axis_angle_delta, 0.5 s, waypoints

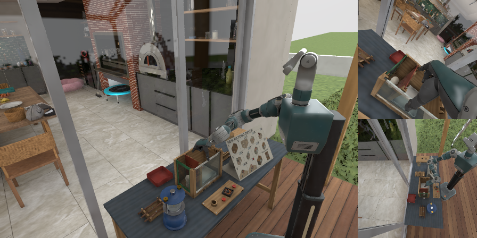R 533 -65 1042, 13 -3 -99, 89 -44 13, 71, tips 15 -12 123, 15 104 124, 6 43 75, -10 40 66, -21 39 60. Base. Camera 397 996 1803, 22 -88 -43, -98 -22 -5

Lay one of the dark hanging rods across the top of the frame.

position: 0.0 0.0 0.0; gripper: 7.2; thumb: 0.0 0.0 0.0; index: 0.0 0.2 -0.1; middle: 0.0 0.0 0.0; ring: 0.0 -0.1 0.0; little: 0.0 0.0 0.0
base: 9.0 11.4 -8.3
